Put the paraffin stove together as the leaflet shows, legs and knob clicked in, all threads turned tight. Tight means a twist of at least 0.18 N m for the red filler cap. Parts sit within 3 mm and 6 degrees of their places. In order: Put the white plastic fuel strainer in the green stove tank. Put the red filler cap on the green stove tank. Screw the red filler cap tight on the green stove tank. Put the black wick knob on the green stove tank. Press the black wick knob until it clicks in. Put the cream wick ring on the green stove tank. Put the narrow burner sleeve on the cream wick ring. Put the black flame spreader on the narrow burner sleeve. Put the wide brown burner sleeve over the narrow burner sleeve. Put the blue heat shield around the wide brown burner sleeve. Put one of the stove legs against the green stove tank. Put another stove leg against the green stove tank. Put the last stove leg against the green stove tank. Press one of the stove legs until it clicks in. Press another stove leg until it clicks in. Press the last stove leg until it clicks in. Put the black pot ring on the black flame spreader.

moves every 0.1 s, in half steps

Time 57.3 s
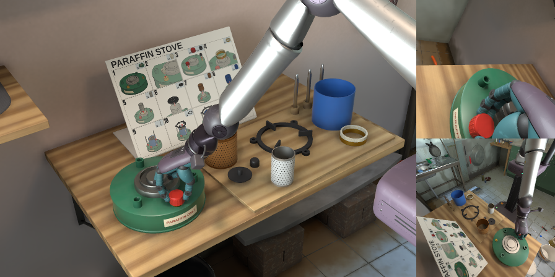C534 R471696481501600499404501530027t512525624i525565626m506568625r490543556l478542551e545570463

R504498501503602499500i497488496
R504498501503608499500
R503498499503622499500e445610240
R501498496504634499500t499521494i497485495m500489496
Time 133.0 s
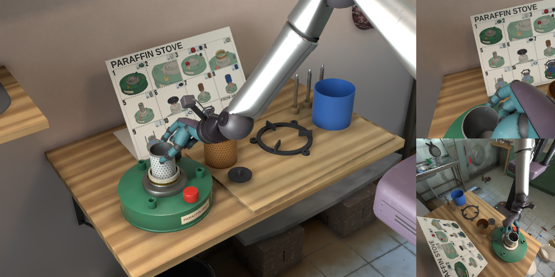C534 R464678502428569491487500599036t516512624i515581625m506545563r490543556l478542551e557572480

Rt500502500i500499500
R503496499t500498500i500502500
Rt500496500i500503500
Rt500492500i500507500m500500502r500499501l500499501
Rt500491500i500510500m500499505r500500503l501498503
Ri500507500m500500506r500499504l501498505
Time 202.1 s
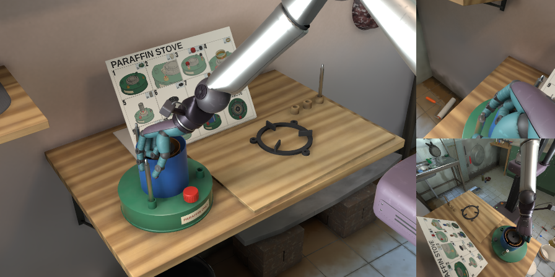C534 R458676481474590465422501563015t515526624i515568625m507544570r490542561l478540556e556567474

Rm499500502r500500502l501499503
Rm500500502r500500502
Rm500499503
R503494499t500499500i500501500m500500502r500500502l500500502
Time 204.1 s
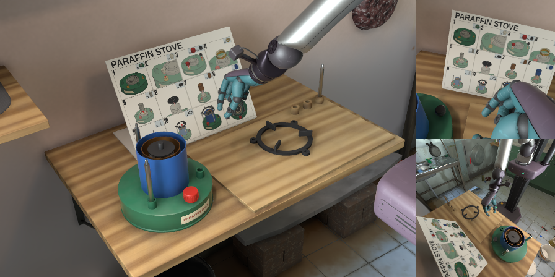C534 R504665528460590483464501593017t515525624i515569625m506544574r490541566l479539560e585551482

R606502600500532500500
R606502600500534500500
R606502600501534498500
R606504600501534498500
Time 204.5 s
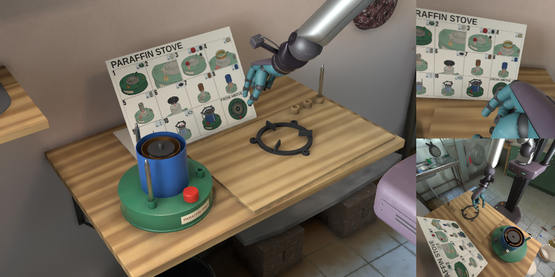C534 R518666542458590490479501598017t515525624i515569625m506544574r490541566l479539560e591552485

R606504600503532499500
R606502600502532501500
R605502598502532501500
R606502600500534500500
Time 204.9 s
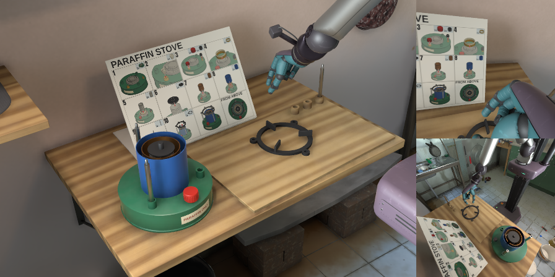C534 R536667561457590499499501600017t515525624i515569625m506544574r490541566l479539560e595553488

R604502600500534500500
R604502600501534498500
R604502600501532498500
R602502599503532499500
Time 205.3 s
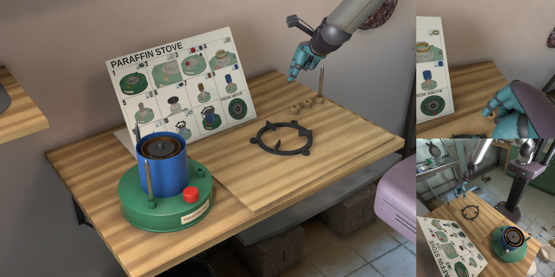C534 R552667577458591506517501598017t515525624i515569625m506544574r490541566l479539560e594556491

R604502600502532501500
R602502599502534501500
R604502600500534500500
R601502597501532498500
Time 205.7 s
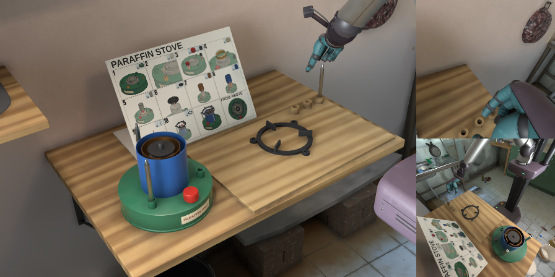C534 R567668592459590513532501595017t515525624i515569625m506544574r490541566l479539560e591563495

R597502595501532498500
R591506589501530498500
R576514576503526499500
R558524561503522499500e472580529
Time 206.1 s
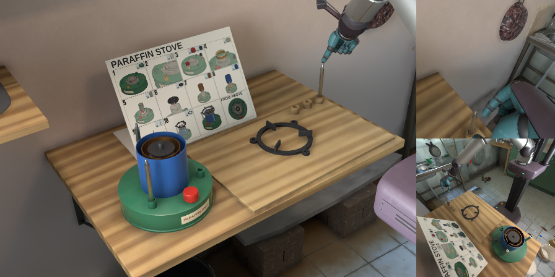C534 R582669607463591519548501588017t515525624i515569625m506544574r490541566l479539560e585574500

R533532540e477570524
R513534525
R503526511500504500500
hold
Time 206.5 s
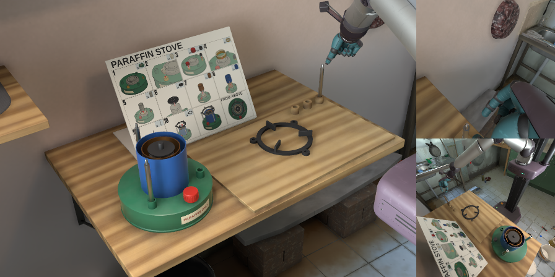C534 R587674615464591523555500584017t515525624i515569625m506544574r490541566l479539560e582583503

hold
hold
hold
hold
R496514501t500501500
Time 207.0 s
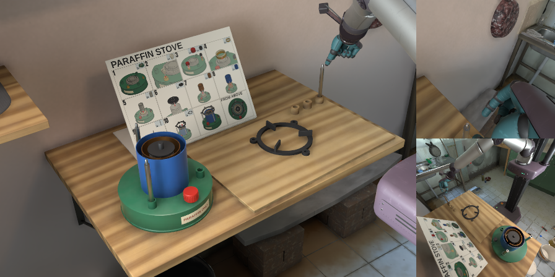C534 R587675615465591523555501583017t515525624i515569625m506544574r490541566l479539560e582584503

R490530505t500505499i500496499l500500499
R485544508502500501500t500502500i499498500l501500500
R482548509t500504499i500497499l500500499
R483548507t501507499i501493499m500500497r500500498l500500498
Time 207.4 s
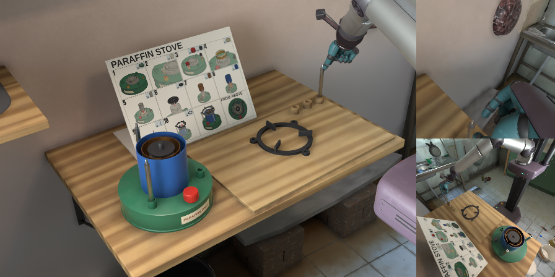C534 R585681616464591523555500583013t515528624i515567625m506544574r490541566l479539559e581589505

R485544508t500501500i500499500m500500501r500499500l500500501
R488540504t500503499i500496499m500500499r500500499l500500499
R490532505t499501501i499499501m500500502r500500501l500500501
R495520503
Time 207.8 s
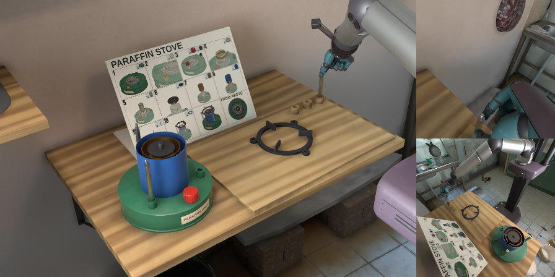C534 R583688618464590523555500583006t515532623i515563624m506543573r490540565l478539559e580596506

Rt500502501i500499501
Rt500504500i500495500
Rt500505500
Rt500505500i501495500
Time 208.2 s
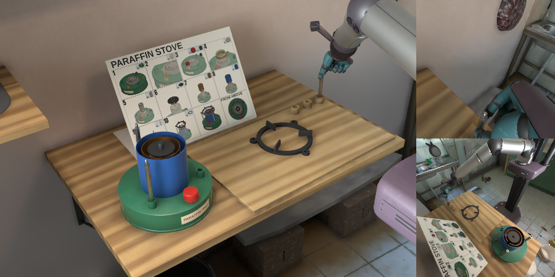C534 R582689618464590523555500583002t515535625i516560626m506543574r490540566l478539559e580597506

Rt500502499i500497499
Rt501506498i501493498m500500498r500500499l501500499
Rt501510496i502489496m500500497r500500497l501500497
Rt501511496m500500497
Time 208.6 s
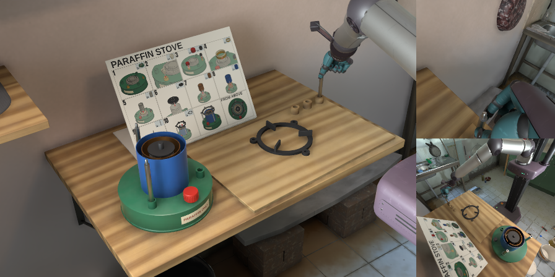C534 R582689618464590523555500583000t515536624i516558626m506544573r490540564l479539558e580597506

Rt501512496i502488496m500500497r500500497l501500497
R501494498m500500497r500500497
R501478498m500500497l500500498
R499456496i502489496m500500497r500500497l500500498
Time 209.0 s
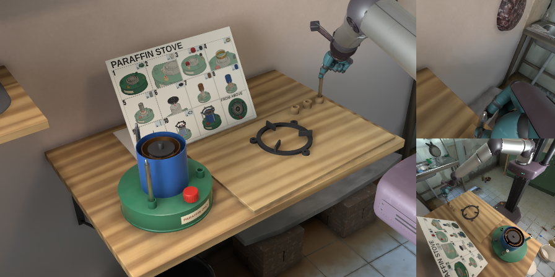C534 R582689618464590523555500583000t515536624i516558625m506544569r491540561l479539555e580597506

R491428489501496498500
R481412475501490498500m500500497r500501497l500501498
R458420448500484500500
R435442422500478500500m500500497
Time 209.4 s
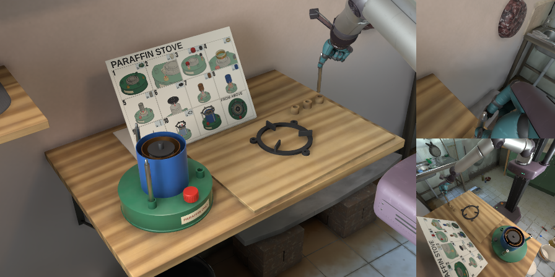C534 R580677615464591522552499585000t515536624i516558625m506544566r491541558l479540552e579586503

R416464403500476500500t502512496r499501499l500501499
R407476393500476500500
R404482390500476500500m500501498r499501499l500501499
R404486390500476500500
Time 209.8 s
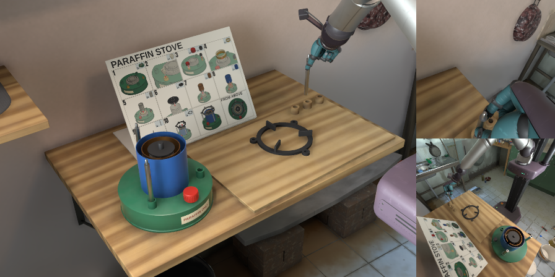C534 R566672599462591518541499591000t515536624i516558625m507544563r490542557l478541552e580570496

R404488390500476500500
R404488390498476499500r500501499
R404488388497476501500
R404486388499476502500
